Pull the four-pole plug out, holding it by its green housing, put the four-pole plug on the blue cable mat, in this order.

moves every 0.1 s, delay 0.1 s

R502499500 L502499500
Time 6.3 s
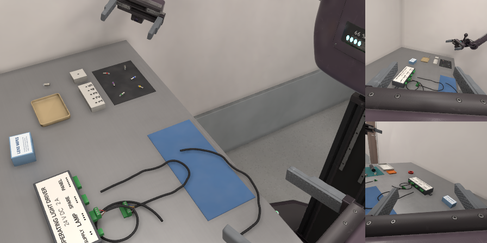C543 R467616461473507404407473524110e542554518 L524594320432507573573495569110e639609299

L500501502500499500500
L497504504500498499500
R501499500 L493508510500496498500
L487513516499493497491
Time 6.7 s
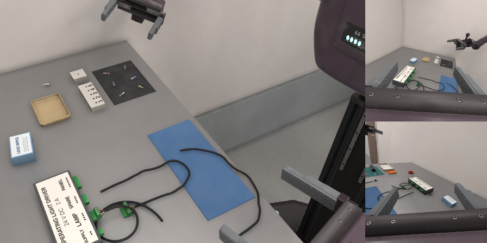C543 R467616461473507404407473524110e542554518 L522596322430508571571494570110e639610300

L481518521499490496500
L477522525498487494482
L476524525498485493500
L477524524498484493484
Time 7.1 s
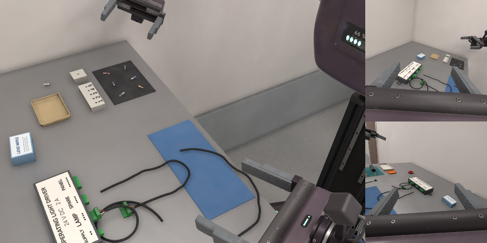C543 R467616461473507404407473524110e542554518 L513605332420515558558491581094e638616305

L479523522498483493500
L480521520498483493492e490519520
L481521519498484493500e486518521
L481521519498484493492
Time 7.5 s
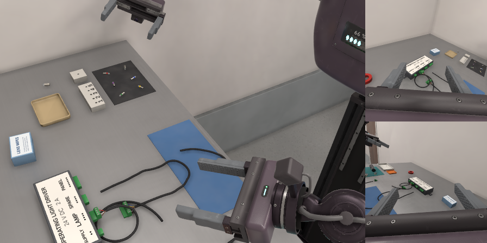C543 R467616461473507404407473524110e542554518 L502615341411526537535488593077e635624313

L481520518499483493500
L482521517499483493493
L482521517498484492500
L482522517498484492492
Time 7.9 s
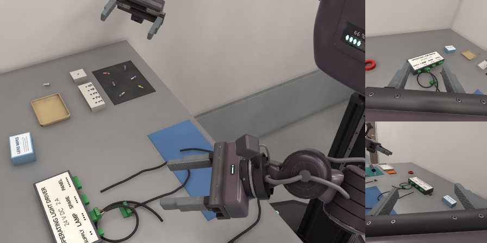C543 R467616461473507404407473524110e542554518 L493624349408537513509488599062e628631322

L482522517498484493500
L482523517498484493491
L481524518498484493500
L481525517497484492500
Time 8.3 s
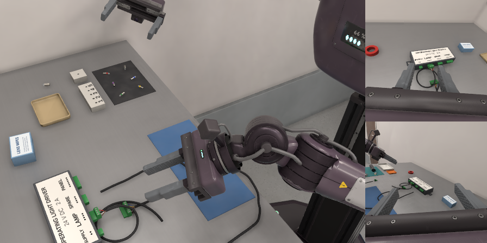C543 R467616461473507404407473524110e542554518 L484635357413548491484490598045e616632329

L486518512498488494500e460484502
L495507505499494498500e477483489
Le487482481
Le490482480
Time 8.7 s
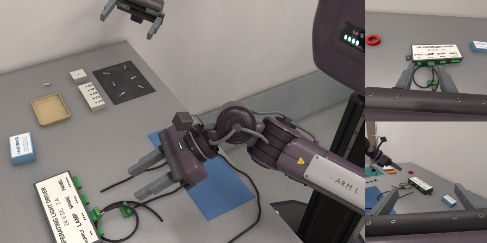C543 R466616461473507404407473524110e542554518 L479641362418553478470494595045e601626328

Le490482482
Le490482484
L497504504500498499490e483482493
L487517510499492496500e470487516
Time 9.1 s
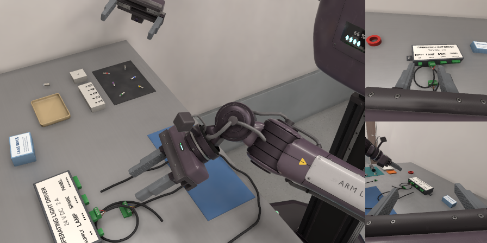C543 R467616461473507404407473524110e542554518 L479641361418553477469494595045e597617319

L479526515498488494500
L478528514499488494500
L482525510499490496500
L487521505500494498500
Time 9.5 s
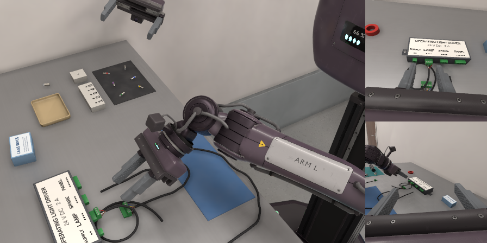C543 R466616461473507404407473524110e542554518 L470653367428558463453499588034e583614330

L490515501500498499500
L494510499
L497506499
hold
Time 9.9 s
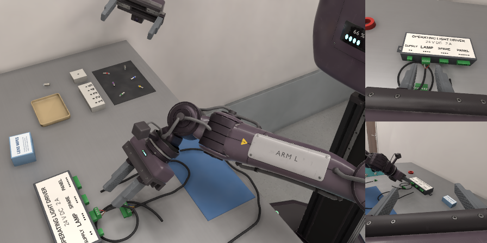C543 R467616461473507404407473524110e542554518 L465659367430559460450500587035e578613339

hold
hold
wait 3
L502498500
L503498500
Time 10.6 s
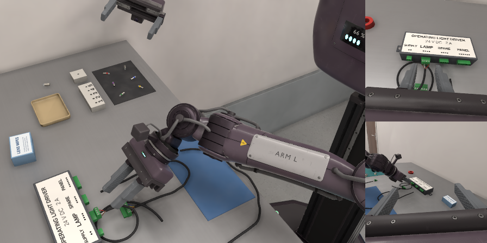C543 R467616461473507404407473524110e542554518 L465660367430559460450500587035e578613339

hold
hold
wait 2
Le496496499
hold
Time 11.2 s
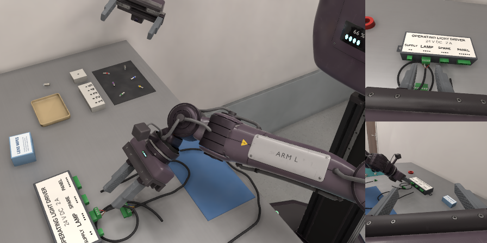C543 R467616461473507404407473524110e542554518 L465660367430559460450500587035e579613339

L499500497e495494500
L496504496
L491507495
L489510493
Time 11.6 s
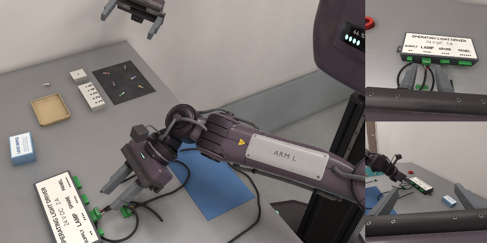C543 R467616461473507404407473524110e542554518 L464660366430559460450500587035e577611338

L489510493
L492507495
L495504496
L497502497
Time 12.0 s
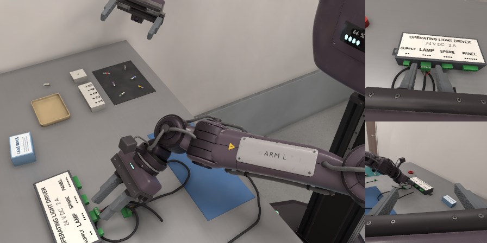C543 R467616461473507404407473524110e542554518 L459665363430559460450500587035e575610342

hold
hold
L502499500500500500465
hold
hold
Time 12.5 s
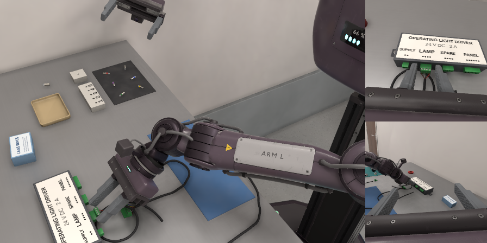C543 R467616461473507404407473524110e542554518 L458666363430559460450500587035e574610343

hold
hold
L501499500
hold
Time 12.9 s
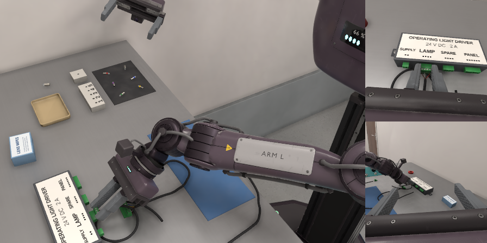C543 R467616461473507404407473524110e542554518 L458666363430559460450500587020e574610343

hold
L502499500
L504499501
L507499503
L510499505
L515499508
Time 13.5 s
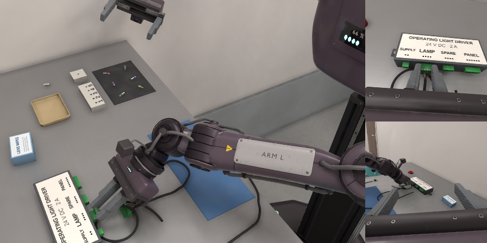C543 R466616461473507404407473524110e542554518 L458666363430559460450500587020e574610343

L519498510
L520493510
L514486506
L508476504
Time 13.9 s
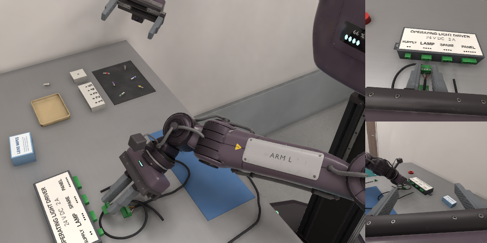C543 R467615461473507404407473524110e542554518 L464665366430559460451500587020e577612339

L504466501
L503457501
L504451501
L503449501
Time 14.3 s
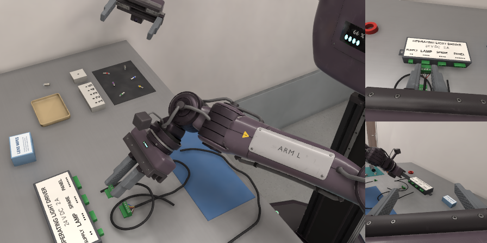C543 R466616461473507404407473524110e542554518 L466651368430560460450500587020e578610335

L502451500
L502458501
L502466501
L502477500
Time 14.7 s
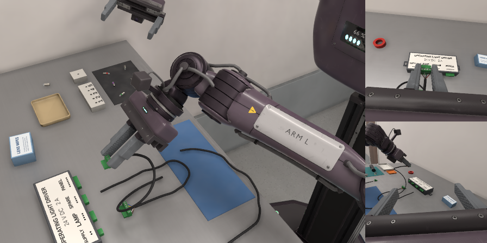C543 R467616461473507404407473524110e542554518 L467632368430560460451500587020e576608334

L502486500
L502493500
hold
hold
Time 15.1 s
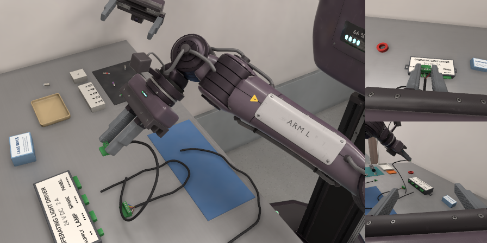C543 R467616461473507404407473524110e542554518 L467623368430560460450500587020e576607335

hold
hold
hold
hold
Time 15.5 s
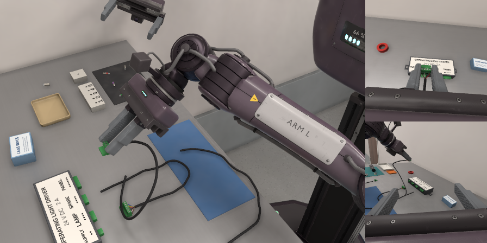C543 R467616461473507404407473524110e542554518 L467623368430559460450500587020e576607335

hold
hold
L505498502
L510497504500501500500
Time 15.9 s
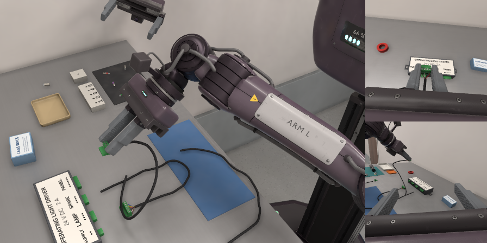C543 R467616461473507404407473524110e542554518 L467623368430559460450500587020e576607335

L516495508500503500500
L523494512500505499500
L531497517500508499500
L538503520500510499500
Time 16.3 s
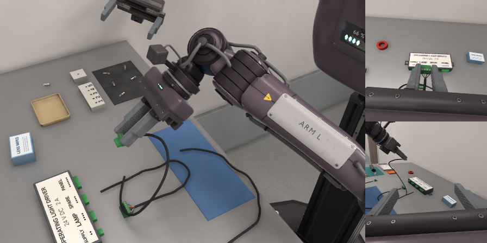C543 R467616461473507404407473524110e542554518 L475621373428560465456500590020e578610333

L540510520501511499500
L540518519501513499500
L537526516500514498500
L534532513500514498500
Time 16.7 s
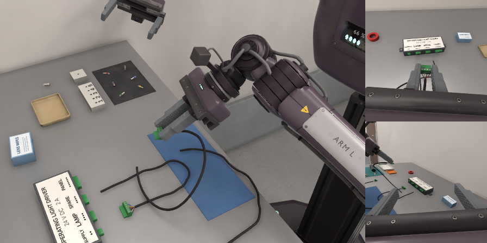C543 R467616461473507404407473524110e542554518 L492627382424561479474500596020e589618328

L531537510501514499500e526503477
L528540507501513499500
L525542504500512499500
L522542502500510499500
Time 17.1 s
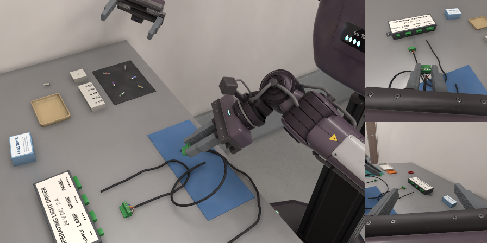C543 R467616461473507404407473524110e542554518 L505644386422563495494500600020e600618317

L518540501500506499500e502486485
L515537500500503499500
L513532498
L510525497
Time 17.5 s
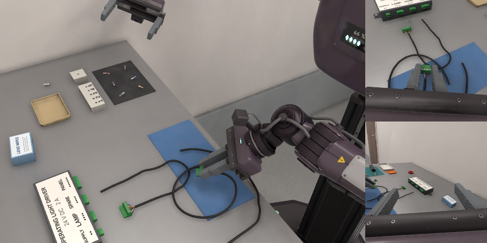C543 R467616461473507404407473524110e542554518 L512662386423564501502500600020e601611309

L508519498
L506514498
L504509499
L502505500
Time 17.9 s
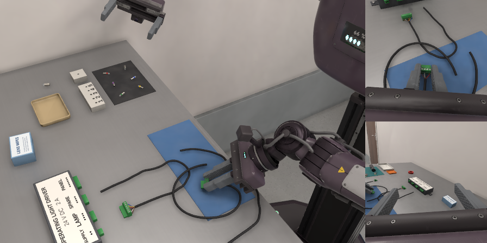C543 R467616461473507404407473524110e542554518 L515670385423564501502500600020e599609309

hold
hold
L501500500500500500525
hold
hold
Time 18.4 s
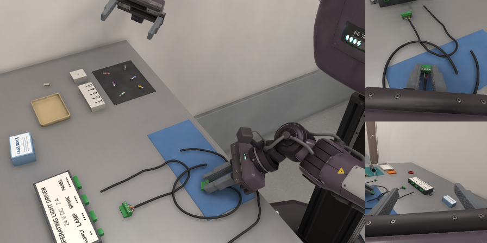C543 R467616461473507404407473524110e542554518 L515670385423564501502500600020e599609309

hold
hold
hold
L502497500
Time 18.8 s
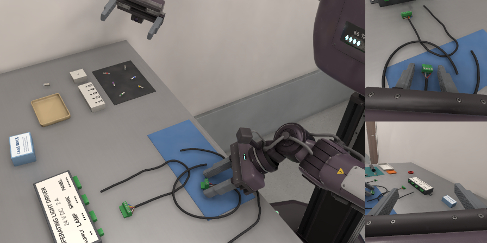C543 R467616461473507404407473524110e542554518 L515671385423564501502500600045e599609309

L504494500
L506488500
L509480499
L513472499
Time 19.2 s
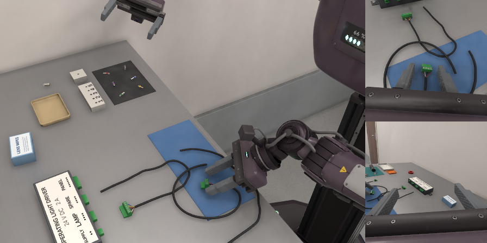C543 R467616461473507404407473524110e542554518 L516668385423564501502500600045e599608308

L517465500
L517465499
L515470499
L511478500
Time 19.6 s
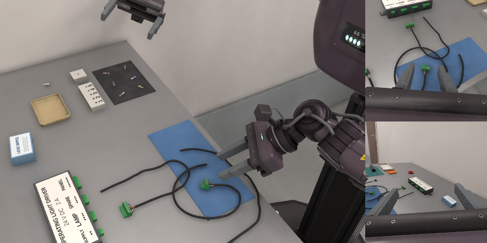C543 R467616461473507404407473524110e542554518 L522654385423564501502500600045e604606304

L507485500
L504492499
hold
L502499501
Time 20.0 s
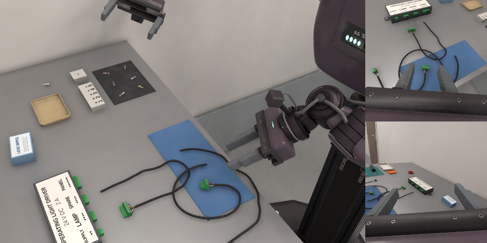C543 R467616461473507404407473524110e542554518 L525647385423564501502500600045e608608303

hold
hold
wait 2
L502500500
hold
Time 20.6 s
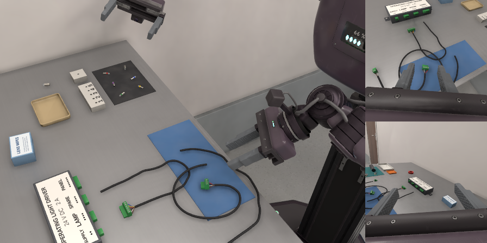C543 R467616461473507404407473524110e542554518 L525647385423564501502500600045e608608303

L501500500
hold
hold
hold
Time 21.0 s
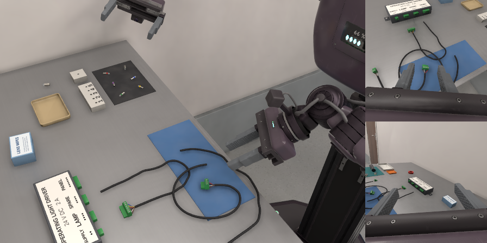C543 R467616461473507404407473524110e542554518 L525647385423564501502500600045e608608303

hold
hold
hold
hold
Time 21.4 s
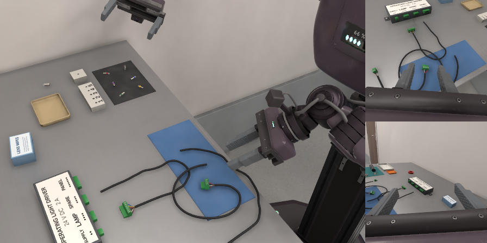C543 R467616461473507404407473524110e542554518 L525647385423564501502500600045e608608303

done
